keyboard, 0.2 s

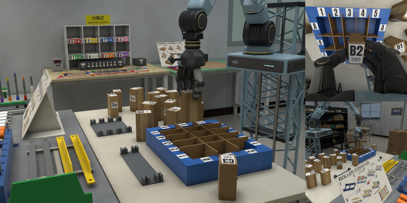R 153 286 1261, 0 100 0, -33 0 95, 39, tips 0 -32 176, 30 30 178, 0 30 178, -30 30 178. Camera 548, 0 25 97, 100 2 0

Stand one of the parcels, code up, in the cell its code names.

> d32 f5 s37 x15
